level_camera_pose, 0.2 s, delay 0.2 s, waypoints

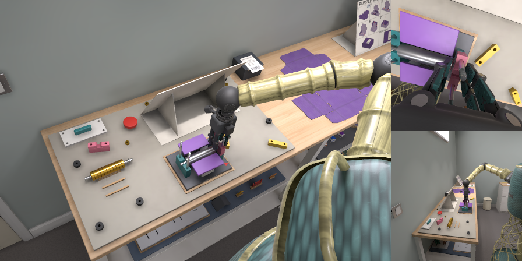R 182 978 740, 0 100 -1, 86 1 52, 32. Base. Camera 1097, 8 78 62, 100 -10 0
R545745435500600499586501552032 B500500500

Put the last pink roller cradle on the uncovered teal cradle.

R545743435500600500586500552032
